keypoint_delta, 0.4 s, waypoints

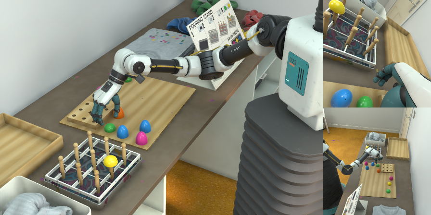R -190 953 1356, -1 100 0, -75 -1 -66, 52, tips 15 13 124, 24 80 125, 7 80 125, -10 40 66, -21 39 59. Base. Camera 1025, 0 56 83, 100 0 0

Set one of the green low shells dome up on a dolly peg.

R500529514504499504497500499t500500500i500501500r500501499l499500500 B500500500
